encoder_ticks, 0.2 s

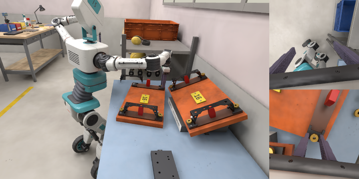R joints 112 65 -113 92 -81 87 -114, 468 -407 916, 0 0 -100, 66 75 0, 34. L joints 11 119 24 122 134 -101 100, 270 330 1110, 0 0 -100, 87 -50 0, 128. Torso joints 315. Base. Camera -512 -1105 1497, 61 64 -47, 74 -67 4
3324,2791,761,3097,1129,3037,753,34,2175,3406,2319,3439,3575,903,3186,128,315,0,0,2048

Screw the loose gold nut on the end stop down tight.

3321,2791,765,3097,1127,3039,447,34,2175,3406,2318,3440,3574,903,3186,128,316,0,0,2048
